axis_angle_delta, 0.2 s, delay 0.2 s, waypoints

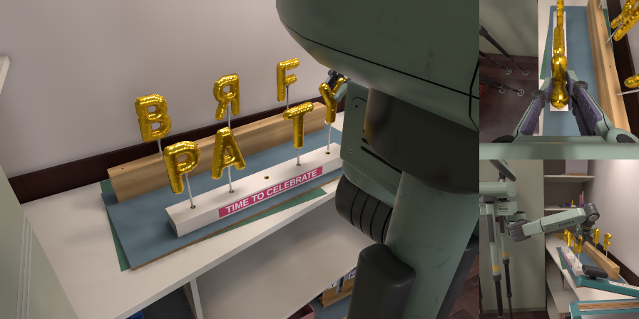R 634 -234 217, -6 66 -75, 100 9 0, 24. Camera 2 301 544, 78 -34 -53, -43 -90 -6

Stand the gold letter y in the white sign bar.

position: 0.0 -0.1 -0.5; rotation: 0.95 0.02 -0.33 0.9; gripper: 1.4
